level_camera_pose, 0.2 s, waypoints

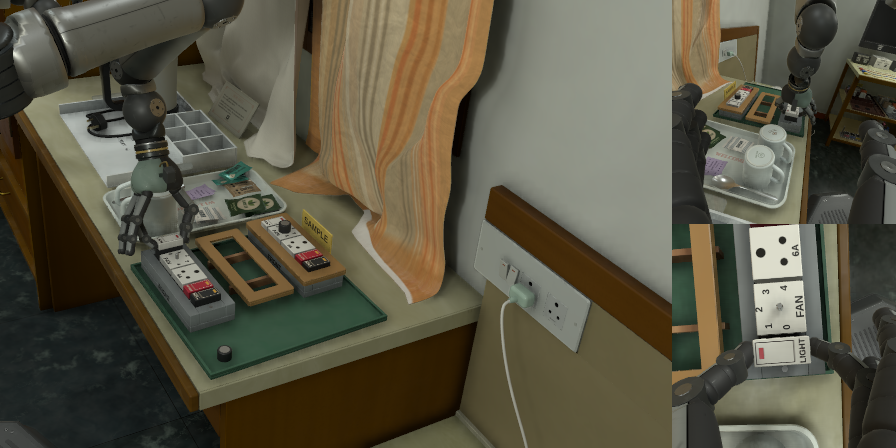R -237 853 1322, 22 89 -41, -85 -3 -53, 40, tips 0 -32 144, 23 79 145, 0 26 146, -23 78 145. L -425 643 1644, 64 7 -76, -76 -10 -65, 126, tips 0 76 145, 23 -74 147, 0 -74 147, -23 -74 147. Camera 927, 4 52 86, 100 -8 0
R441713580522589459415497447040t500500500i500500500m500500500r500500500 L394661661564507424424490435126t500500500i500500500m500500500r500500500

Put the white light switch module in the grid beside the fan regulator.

R441715580522589459415497447025t500532487i500501500m500452473 L394661661564507424425490435126
